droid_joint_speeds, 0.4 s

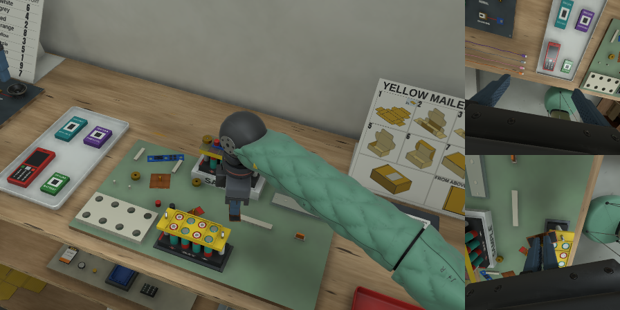R joints 105 43 -94 109 -78 92 -41, 722 -139 949, 0 0 -100, -95 -30 0, 5. L joints 103 62 -75 94 99 -115 35, 748 477 1112, 0 0 -100, 0 -100 0, 110. Torso joints 480. Camera 122 -286 1689, 70 19 -69, 33 -94 7

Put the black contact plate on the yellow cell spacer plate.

[0.03, -0.06, -0.09, 0.20, 0.00, -0.12, 1.08, 1.00, 0.00, 0.00, 0.00, 0.00, 0.00, 0.00, 0.00, 0.00, -0.002]
